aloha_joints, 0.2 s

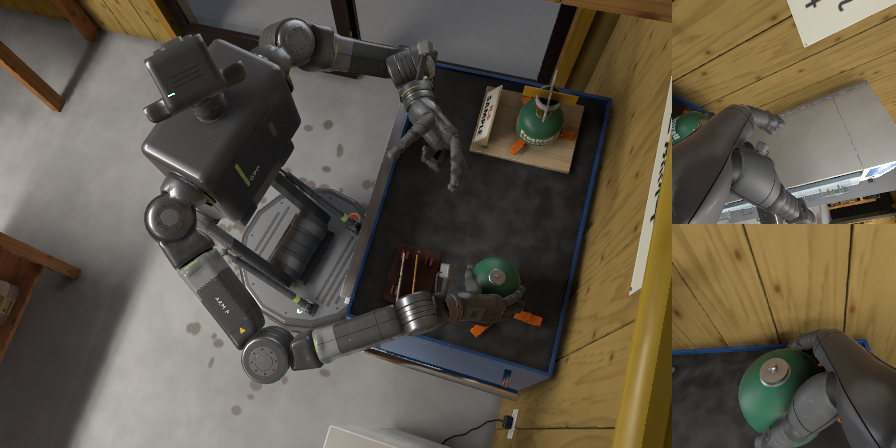R joints 69 26 -66 78 67 -42 62, 618 14 105, -2 74 -67, 100 2 0, 94, tips 13 -11 123, 21 98 125, 3 99 125, -13 97 122, -27 91 108. L joints 45 32 -13 133 57 -60 120, 421 66 387, 11 -98 17, -98 -8 19, 96, tips 15 12 123, 23 -106 124, 6 -106 125, -10 -40 67, -21 -39 60. Torso joints 367. Base. Camera 624 -323 1424, -26 21 -94, 86 50 -13
[0.789, 0.554, -0.232, 2.316, 0.999, -1.048, 2.086, 1.00, 0.015, 0.012, 0.123, 0.023, -0.106, 0.124, 0.006, -0.106, 0.125, -0.010, -0.040, 0.067, -0.021, -0.039, 0.060, 1.198, 0.447, -1.148, 1.365, 1.169, -0.730, 1.090, 0.98, 0.013, -0.011, 0.123, 0.021, 0.098, 0.125, 0.003, 0.099, 0.125, -0.013, 0.097, 0.122, -0.027, 0.091, 0.108, 0.367, 0.000, 0.000, 0.000]

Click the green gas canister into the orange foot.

[0.790, 0.554, -0.231, 2.318, 1.000, -1.049, 2.087, 1.00, 0.015, 0.012, 0.123, 0.023, -0.106, 0.124, 0.006, -0.106, 0.125, -0.010, -0.040, 0.066, -0.021, -0.038, 0.060, 1.202, 0.412, -1.134, 1.188, 1.312, -0.690, 0.873, 0.82, 0.015, 0.030, 0.125, 0.020, 0.073, 0.126, 0.004, 0.084, 0.125, -0.012, 0.089, 0.123, -0.028, 0.094, 0.107, 0.367, 0.000, 0.000, 0.000]
